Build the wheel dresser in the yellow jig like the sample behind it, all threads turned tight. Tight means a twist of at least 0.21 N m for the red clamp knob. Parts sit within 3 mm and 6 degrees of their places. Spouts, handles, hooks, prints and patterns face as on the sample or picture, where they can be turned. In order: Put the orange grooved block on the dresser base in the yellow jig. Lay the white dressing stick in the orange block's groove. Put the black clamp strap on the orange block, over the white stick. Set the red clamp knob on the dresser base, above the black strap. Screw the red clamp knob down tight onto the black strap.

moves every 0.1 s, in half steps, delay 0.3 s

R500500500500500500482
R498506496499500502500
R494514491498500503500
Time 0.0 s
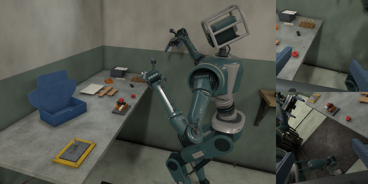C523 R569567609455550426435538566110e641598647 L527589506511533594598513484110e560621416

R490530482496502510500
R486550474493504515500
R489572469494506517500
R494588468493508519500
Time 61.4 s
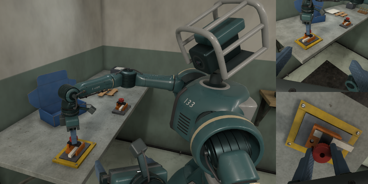C523 R436631415500600500537500407031e490578467 L492589342463533587593513535110e566622280

R500502500500584500500
R501502498500602500500
R501502498500610500500
R501502498500612500500
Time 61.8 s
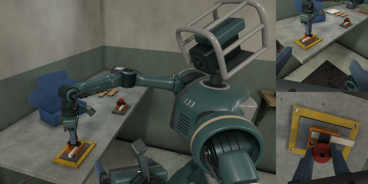C523 R436631414500600500510500401031e490578467 L492589342463533587593513535110e566622280

R501502498498612499500
R501502498498612499500e502490501
R500502500500610500500
R500502500500610500500
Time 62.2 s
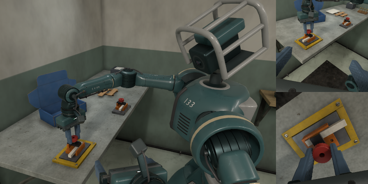C523 R436631414500600500435500424031e490577467 L492589342463533587593513535110e566622280

R500502500498612499500
R500502500498612499500
R500502500499612502500
R500502500499612502500
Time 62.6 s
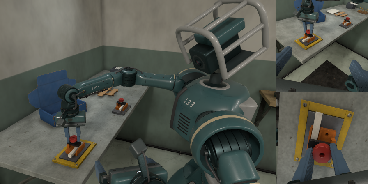C523 R436631414500600500400500495031e490576467 L492589342463533587593513535110e566622280

R500502500497612501500
R500502500497612501500
R500502500499612502500
R500502500500612500500
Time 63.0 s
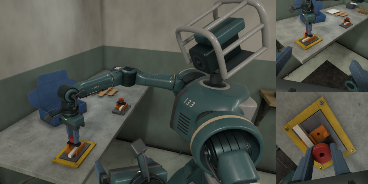C523 R436631414500600500429500570031e490575467 L492589342463533587593513535110e566622280

R500502500498612499500
R500502500499612502500
R500502500499612502500
R500502500497612501500
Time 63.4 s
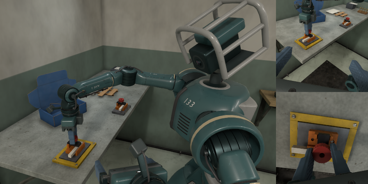C523 R436631414500600500503500600031e490575467 L492589342463533587593513535110e566622280

R500502500499612502500
R500502500499612502500
R500500500497610501500
R500500500499608502500
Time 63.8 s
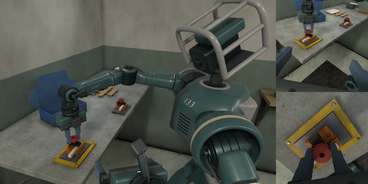C523 R436631415500600500576500565031e490574467 L492589342463533587593513535110e566622280

R500500500499594502500
R500500500499572502500
R500500500499542502500
hold
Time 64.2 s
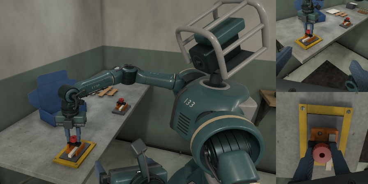C523 R436631415500600500600500491031e491573467 L492589342463533587593513535110e566622280

hold
hold
R500500500499500502512
hold
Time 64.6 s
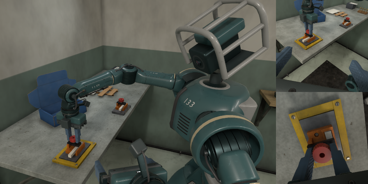C523 R436631415500600500594500466031e491572467 L492589342463533587593513535110e566622280

hold
R498500499
R498500499500484500500
R500500500500458500500
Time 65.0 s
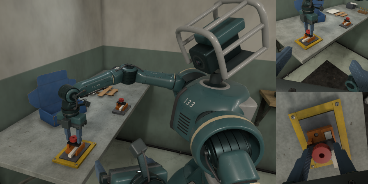C523 R436631415499600500594500466043e491572467 L492589342463533587593513535110e566622280

R500500500500430500500
R500500500500408500500
R500500500502394501500
R500500500502390501500
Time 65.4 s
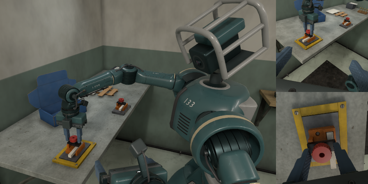C523 R436631414499600499599501486043e491572467 L492589342463533587593513535110e566622280

R500502500500390500500
R500502500500390500500
R500500500500388500500
R500498500502388501500
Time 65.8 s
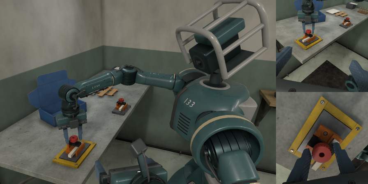C523 R436631414499600499581501559043e490574467 L492589342463533587593513535110e566622280

R500500500502390501500
R500500500500390500500
R500500500500388500500
R500500500500388500500
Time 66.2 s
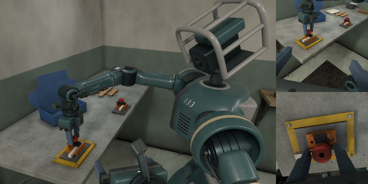C523 R436631415499600500512501599043e490575467 L492589342463533587593513535110e566622280

R500502500500390500500
R500500500500390500500
R501500498500388500500
R498500499502388501500
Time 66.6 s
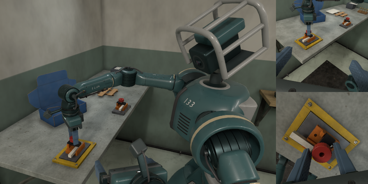C523 R436631415500600499435500576043e490576467 L492589342463533587593513535110e566622280

R498500499502390501500
R500500500500390500500
R502500501500388500500
R500500500500388500500
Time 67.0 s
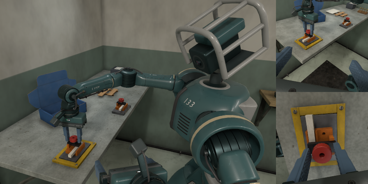C523 R436631414500600500400500505043e490577467 L492589342463533587593513535110e566622280

R500500500500390500500
R500500500500390500500
R500500500502390501500
R500500500502388501500
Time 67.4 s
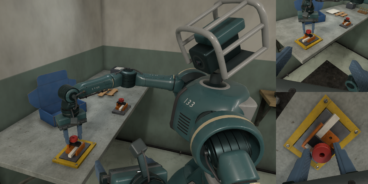C523 R436631414500600500428499430043e490577467 L492589342463533587593513535110e566622280

R500500500500398500500
R500500500500416500500
R500500500500444500500
R500500500500474500500
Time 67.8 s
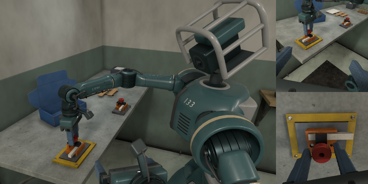C523 R436631414499600500501500400043e490578467 L492589342463533587593513535110e566622280

hold
hold
R500500500500502500479
hold
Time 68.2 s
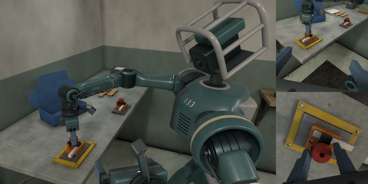C523 R436631414499600499535500406043e490578468 L492589342463533587593513535110e566622280

hold
hold
hold
hold
R498500499500514500500
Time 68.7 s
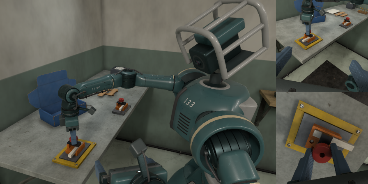C523 R436631414499600499534500406032e490578468 L492589342463533587593513535110e566622280

R498500499500540500500
R500500500500568500500
R500500500500594500500
R500500500500606500500e499490497
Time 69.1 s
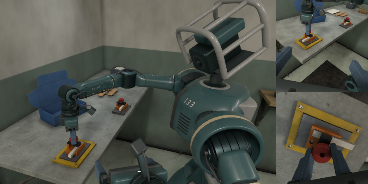C523 R436631414499600500527500404031e490578468 L492589342463533587593513535110e566622280

R500500500500610500500
R500500500498612499500
R500500500498612499500
R500500500498610499500
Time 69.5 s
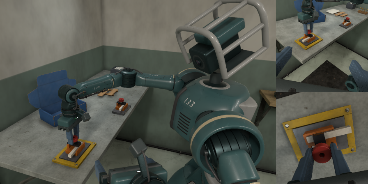C523 R436631414499600500459500409031e490577467 L492589342463533587593513535110e566621280

R498500499498610499500
R498500499500612500500
R500500500500612500500
R500500500499612502500
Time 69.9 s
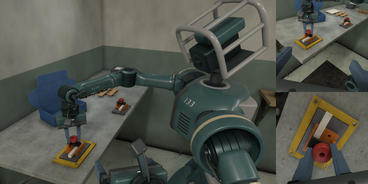C523 R436631414500600500406500467031e490577467 L492589342463533587593513535110e566621280

R500500500499610502500
R498500499498610499500
R498500499498612499500
R498500499499612502500
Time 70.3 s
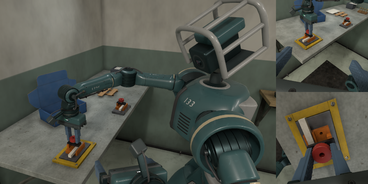C523 R436631414500600500412500547031e490576467 L492589342463533587593513535110e566621280

R500500500499610502500
R500500500499610502500
R498500499500612500500e503490499
R499500497498612499500
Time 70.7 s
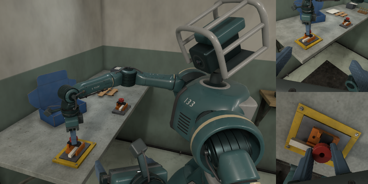C523 R436631414500600500474500597031e490576467 L492589342463533587593513535110e566621280

R499500497499610502500
R498500499499610502500
R498500499497612501500
R498500499499612502500
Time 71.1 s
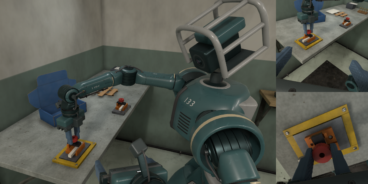C523 R436631414500600500553500585031e490574467 L492589342463533587593513535110e566621280

R498500499499610502500
R498500499499600502500
R498500499499582502500
R498500499499556502500
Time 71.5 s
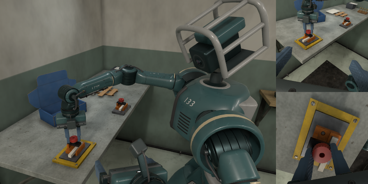C523 R436631414500600500598500519031e490573467 L492589342463533587593513535110e566621280

R498500499499526502500
hold
hold
R498500499499500502511
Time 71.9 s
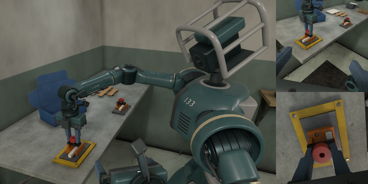C523 R436632414500600500595500468031e490573466 L492589342463533587593513535110e566621280

hold
hold
R500500500
R500500500500494500500
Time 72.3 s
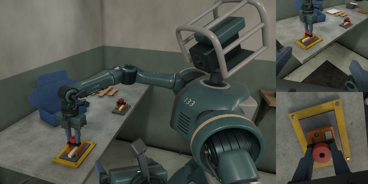C523 R436631414500600500594500467036e490573466 L492589342463533587593513535110e566621280

R500500500500472500500
R500500500500446500500
R502500501500418500500
R502500501500400500500
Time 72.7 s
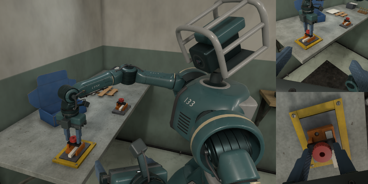C523 R436631414499600500596500470042e490573467 L492589342463533587593513535110e566621280

R500500500500392500500
R500500500502392501500
R500500500502392501500
R500500500500390500500
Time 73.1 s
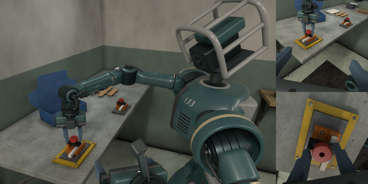C523 R436631414500600499595501532042e490573467 L492589342463533587593513535110e566621280

R500500500500390500500
R500502500500390500500
R500500500500390500500
R500500500500390500500
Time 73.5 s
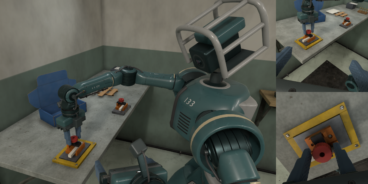C523 R436631414500600499542501591042e490575467 L492589342463533587593513535110e566621280

R500500500500392500500
R500500500500392500500
R500500500500390500500
R500500500500390500500
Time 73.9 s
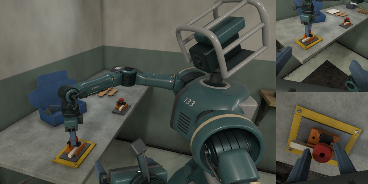C523 R436631414500600499463501593042e490576467 L492589342463533587593513535110e566621280

R500500500499390502500
R500500500499390502500
R500500500502390501500
R500500500502392501500
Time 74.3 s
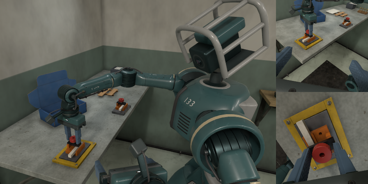C523 R436631414500600500407500538042e490576467 L492589342463533587593513535110e566621280

R500500500500392500500
R500500500500390500500
R500500500500390500500
R500500500502390501500
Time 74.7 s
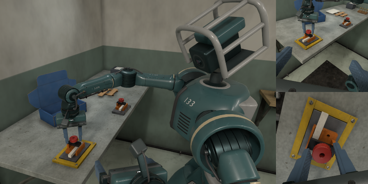C523 R436631414499600500409499459042e490577467 L492589342463533587593513535110e566621280

R500500500502390501500
R500500500500394500500
R500500500501410498500
R499500502502430501500
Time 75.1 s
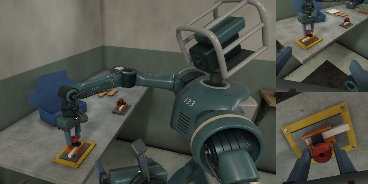C523 R436631414499600500467499406042e490578468 L492589342463533587593513535110e566621280

R500500500500458500500
R500500500
hold
R500500500500500500479
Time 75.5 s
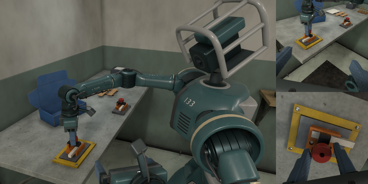C523 R436631414499600500526500404042e490578467 L492589342463533587593513535110e566621280

R500500500
hold
hold
R500500500500506500500
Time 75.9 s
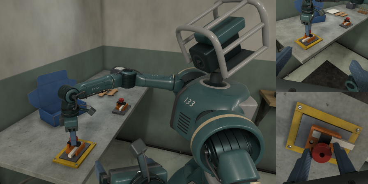C523 R436631414500600500529500404037e490578467 L492589342463533587593513535110e566621280

R500500500500528500500
R500500500500554500500
R500500500500582500500
R500500500500600500500
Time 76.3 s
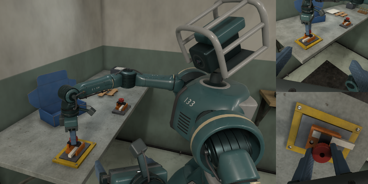C523 R436631414500600500525500403031e490578467 L492589342463533587593513535110e566621280

R500500500500608500500
R500500500500608500500
R500500500500610500500
R500500500500610500500e499494497
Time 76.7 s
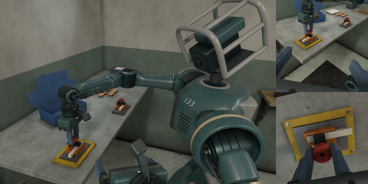C523 R436632414500600500464500407031e490578467 L492589342463533587593513535110e566621280

R500500500500610500500
R501500498500610500500
R501500498500610500500
R499500497498610499500
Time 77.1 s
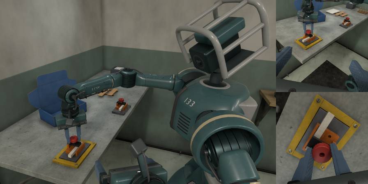C523 R436632414500600500408500462031e490577467 L492589342463533587593513535110e566621280

R498500499497610501500
R498500499499608502500
R500500500500608500500
R498500499498610499500e503490502
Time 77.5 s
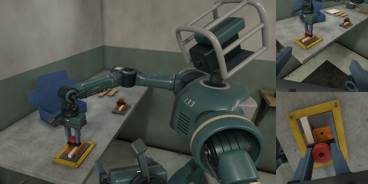C523 R436632414500600500409500541031e490577467 L492589342463533587593513535110e566621280

R499500497499610502500
R498500499499610502500
R498500499497610501500
R498500499497610501500
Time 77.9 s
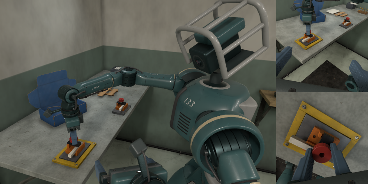C523 R436632414500600500466500594031e490576467 L492589342463533587593513535110e566621280

R498500499497610501500
R498500499497610501500
R498500499499610502500
R498500499499610502500
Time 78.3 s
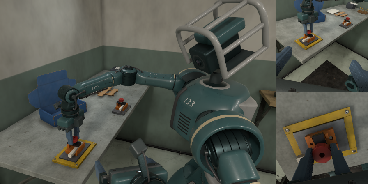C523 R436632414500600500545500589031e490574467 L492589342463533587593513535110e566621280

R498500499499610502500
R498500499499606502500
R498500499499588502500
R498500499499566502500
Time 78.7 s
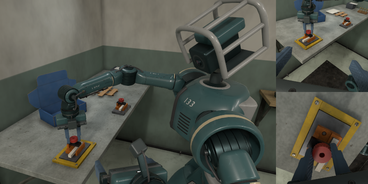C523 R436632414500600500596500529031e490574466 L492589342463533587593513535110e566621280

R498500499499536502500
R498500499499512502500
R498500499499502502500
hold
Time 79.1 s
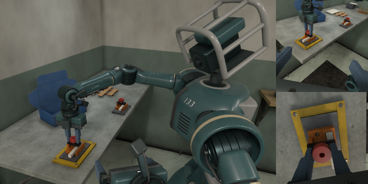C523 R436632414500600500596500472031e490573466 L492589342463533587593513535110e566621280

R498500499499500502511
hold
hold
hold
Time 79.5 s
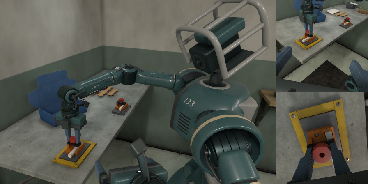C523 R436632414500600500595500469031e490573466 L492589342463533587593513535110e566621280

R502500501500494500500
R502500501500472500500
R500500500500446500500
R500502500500420500500
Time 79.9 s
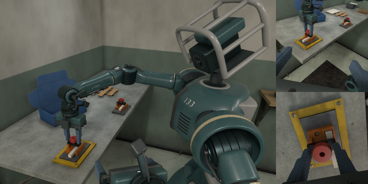C523 R436632414500600499595500469042e490573466 L492589342463533587593513535110e566621280

R500500500502404501500
R500500500502396501500
R500500500500392500500
R500500500500392500500
